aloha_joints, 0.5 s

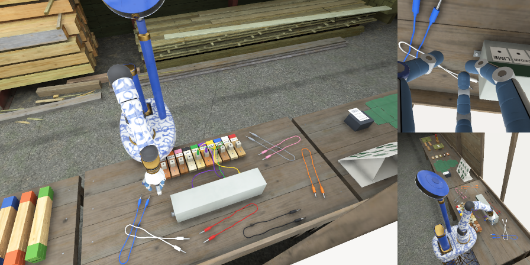R joints -9 12 -1 124 -8 34 -51, 456 33 164, 18 -6 -98, 42 91 2, 25, tips 0 -39 147, 10 5 147, -10 6 146. Torso joints 578. Base. Camera 917 121 1092, -61 17 -77, 30 95 -3
[-0.154, 0.208, -0.018, 2.172, -0.148, 0.596, -0.885, 0.18, 0.000, -0.039, 0.147, 0.010, 0.005, 0.147, -0.010, 0.006, 0.146, 0.578, 0.000, 0.000, 0.000]

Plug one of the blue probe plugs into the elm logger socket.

[0.159, 0.652, -0.008, 1.711, 0.103, 1.124, -1.289, 0.18, 0.000, -0.039, 0.146, 0.010, 0.006, 0.147, -0.010, 0.006, 0.147, 0.578, 0.000, 0.000, 0.000]
